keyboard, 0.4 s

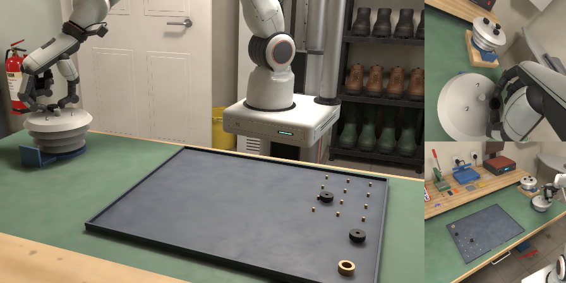R -407 338 1080, -1 100 0, -87 -1 -50, 14, tips 20 40 154, 30 89 157, 9 63 99, -14 58 88, -31 57 80. Base. Camera 1263, 0 36 93, 100 0 0

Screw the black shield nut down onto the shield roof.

> x14 thumb -2 10 0 index 2 -9 -1
